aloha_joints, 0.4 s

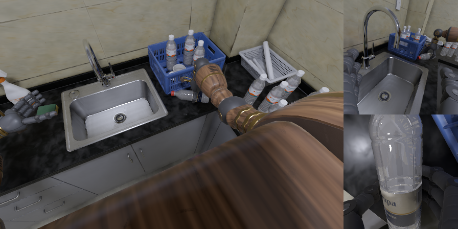R joints 39 17 40 15 -80 21, 637 -416 831, 2 3 -100, 82 -57 0, 52, tips 0 -35 144, 23 35 147, 0 35 147, -23 35 147. L joints 31 25 52 108 -81 3, 684 272 1066, 40 -91 -7, -91 -41 11, 126, tips 0 76 145, 23 -74 147, 0 -74 147, -23 -74 147. Torso joints 883. Camera 115 -29 1594, 50 -23 -83, -41 -91 0
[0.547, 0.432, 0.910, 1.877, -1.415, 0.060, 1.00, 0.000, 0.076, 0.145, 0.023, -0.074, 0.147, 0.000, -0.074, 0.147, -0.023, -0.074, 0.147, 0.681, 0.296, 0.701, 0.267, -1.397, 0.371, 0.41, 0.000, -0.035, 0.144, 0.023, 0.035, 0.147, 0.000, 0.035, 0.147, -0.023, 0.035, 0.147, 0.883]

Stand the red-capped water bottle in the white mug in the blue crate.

[0.542, 0.435, 0.916, 1.881, -1.414, 0.061, 1.00, 0.000, 0.076, 0.145, 0.023, -0.074, 0.147, 0.000, -0.074, 0.147, -0.023, -0.074, 0.147, 0.679, 0.295, 0.708, 0.265, -1.399, 0.372, 0.26, 0.000, -0.009, 0.137, 0.023, 0.019, 0.144, 0.000, 0.018, 0.143, -0.023, 0.019, 0.144, 0.883]
